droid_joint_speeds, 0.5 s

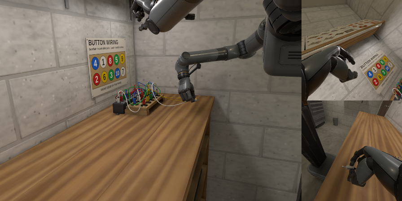R joints 29 62 -40 102 104 -83 -46, 425 -230 915, -42 -9 -90, 3 99 -11, 0, tips 17 33 107, 25 56 109, 6 44 69, -13 41 62. L joints 63 105 -70 134 -46 -23 144, 538 125 1293, 71 -41 -57, -49 29 -82, 12, tips 17 -27 123, 25 -66 125, 6 -43 74, -13 -40 66. Torso joints 744. Base. Camera 153 840 1226, 42 -87 -27, -90 -43 -2

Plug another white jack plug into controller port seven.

[0.24, 0.15, 0.25, 0.05, 0.00, 0.02, 0.41, 0.99, 0.000, 0.002, 0.000, -0.002, -0.002, -0.002, 0.000, 0.000, -0.005, 0.000, 0.002, -0.005, 0.00, 0.00, 0.00, 0.00, 0.00, 0.00, 0.00, 0.87, 0.000, 0.000, 0.000, 0.000, 0.000, 0.000, 0.000, 0.000, 0.000, 0.000, 0.000, 0.000, 0.001, 0.000, 0.000, 0.000]
